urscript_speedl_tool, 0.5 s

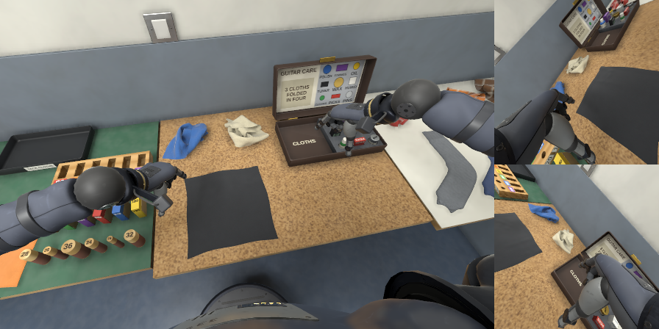R 239 456 408, -1 100 0, -57 0 82, 70, tips 15 -11 123, 15 105 124, 7 43 74, -10 40 66, -21 39 60. L -198 519 272, 0 100 0, -34 0 -94, 71, tips 15 12 123, 15 -105 124, 6 -44 75, -10 -40 66, -21 -39 59. Base. Head -8 55. Camera 690, 0 82 57, 100 0 0

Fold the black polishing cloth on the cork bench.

speedl(in_tool([0.130, -0.025, 0.095, 0.00, 0.00, 0.11]), a=5) # right
rq_move(107) # right
set_thumb([0.001, 0.014, 0.000]) # right
set_index([0.001, -0.014, 0.001]) # right
set_middle([-0.002, 0.000, 0.000]) # right
set_ring([0.000, 0.000, 0.003]) # right
set_little([-0.001, 0.000, 0.001]) # right
speedl(in_tool([0.029, 0.035, 0.053, 0.01, 0.00, -0.18]), a=5) # left
rq_move(112) # left
set_thumb([0.000, -0.013, 0.001]) # left
set_index([0.000, 0.013, 0.001]) # left
set_middle([0.000, -0.001, 0.000]) # left
set_ring([0.001, 0.002, -0.002]) # left
set_little([-0.001, 0.002, 0.000]) # left
set_base([0.000, 0.000, 0.000])
set_head([0.00, 0.00])
